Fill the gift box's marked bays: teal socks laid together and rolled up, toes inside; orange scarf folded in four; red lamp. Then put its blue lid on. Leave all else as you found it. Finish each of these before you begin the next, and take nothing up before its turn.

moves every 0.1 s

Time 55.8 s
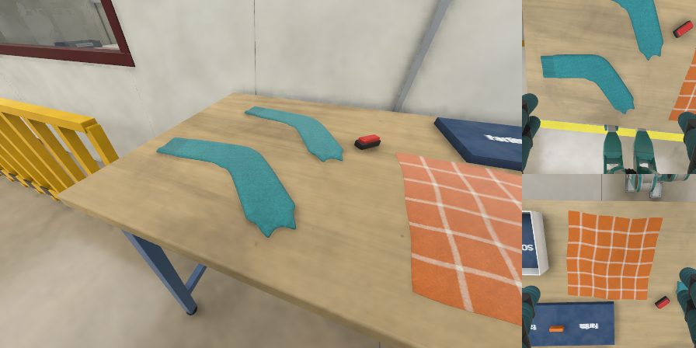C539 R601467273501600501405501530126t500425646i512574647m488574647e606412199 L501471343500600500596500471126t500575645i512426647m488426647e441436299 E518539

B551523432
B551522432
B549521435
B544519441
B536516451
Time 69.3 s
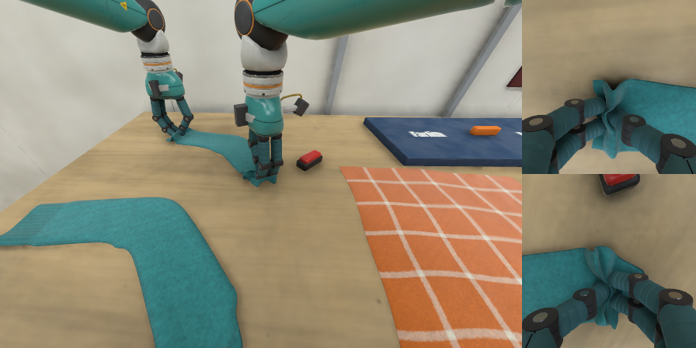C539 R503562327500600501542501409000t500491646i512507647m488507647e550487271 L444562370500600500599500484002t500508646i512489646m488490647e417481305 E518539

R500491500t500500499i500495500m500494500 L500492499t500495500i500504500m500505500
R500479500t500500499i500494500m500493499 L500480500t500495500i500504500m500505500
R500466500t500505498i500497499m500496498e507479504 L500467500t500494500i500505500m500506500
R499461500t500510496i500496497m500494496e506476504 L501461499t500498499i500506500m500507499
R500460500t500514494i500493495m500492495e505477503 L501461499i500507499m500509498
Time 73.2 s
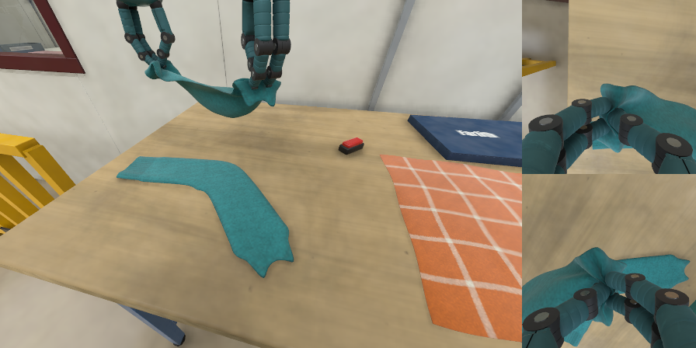C539 R502520327500600500541500409000t500492646i512505647m488504647e555464273 L445520369500600500599500484000t500507647i512494647m488494648e411460303 E518539

R509501500500499500500 L509501497500499500500
R519502499500498500500 L519501493500498500500
R529504497500497500500 L528502488500497500500
R534506494500496500500 L533505483500496500500
R523515487499497500500 L522514478500497500500t500485493
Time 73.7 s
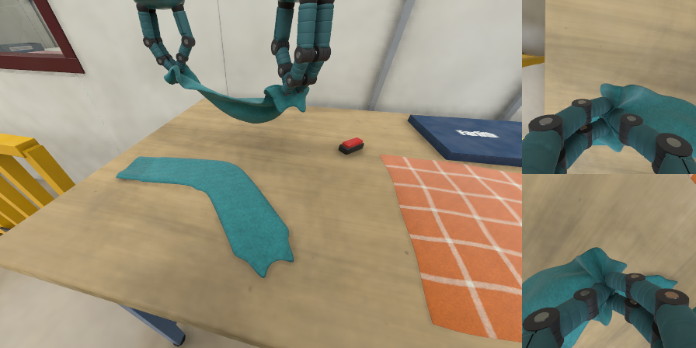C539 R515522325500600501546501411000t500492646i512505647m488504647e567465272 L458522363500600500599500489000t500507647i512494647m488494648e413460304 E518539

R508524480499498500500 L507524474500498500500
R496529477 L493529474
R489529477e506513498 L487529476
R488528478 L485528479
R488527480 L486527482
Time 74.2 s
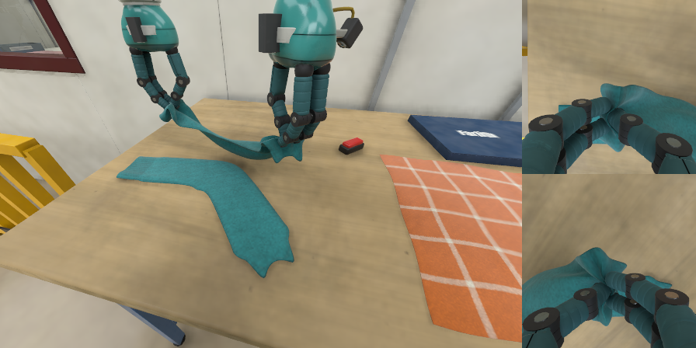C539 R513536314500600500547500412000t500492646i512505647m488504647e574473270 L454536351500600500599500490000t500507647i512494647m488494648e403464299 E518539

R489527480 L486527483
R490526481 L486526483
R490525481 L487525482
R490522482 L488522484
R490519484 L489519485
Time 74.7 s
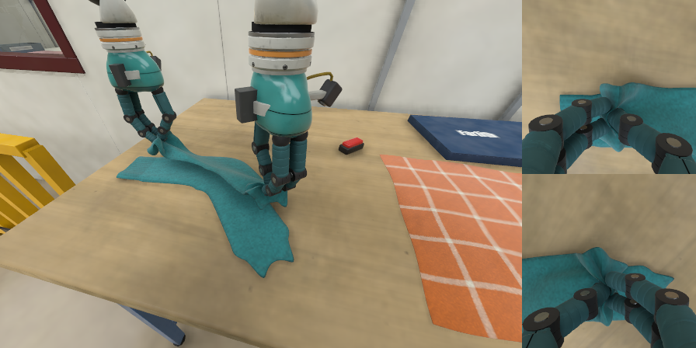C539 R507550303500600500547500412000t500492646i512505647m488504647e573482270 L447550341500600500599500490000t500507647i512494647m488494648e394468295 E518539

R491516486 L490516486
R491515485 L490515486
R491514485 L490514486
R492512487 L492512487
R493510490 L493510489
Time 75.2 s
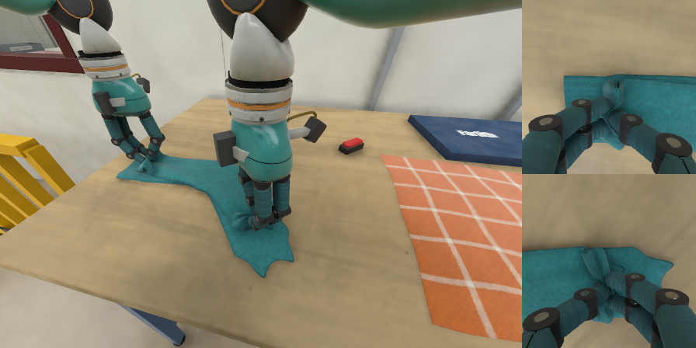C539 R501559295500600500547500412000t500492646i512505647m488504647e571487269 L442559333500600500599500490000t500507647i512494647m488494648e389470291 E518539

R496506494 L496506494
hold
hold
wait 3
L500499501
hold
